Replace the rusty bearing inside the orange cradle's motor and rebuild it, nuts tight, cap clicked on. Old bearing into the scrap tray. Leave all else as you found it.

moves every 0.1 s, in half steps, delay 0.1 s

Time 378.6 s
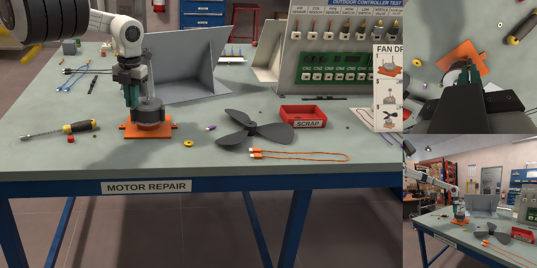C531 R451625501500600500406500535009e384538461

hold
hold
hold
hold
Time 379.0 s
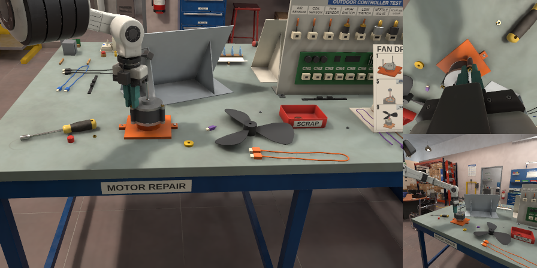C531 R451625500500600500407500536019e384538461

R499502501500492500500
R499502501500454500500
R499500501500414500500e496506496
R499500501500394500500
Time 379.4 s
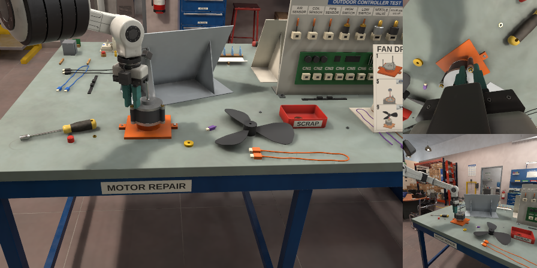C531 R451625500500600500401500515019e383539461

R500500500500390500500
R499500499499390501500e500514497
R497500500499390501500
R500502500500390500500e499514496
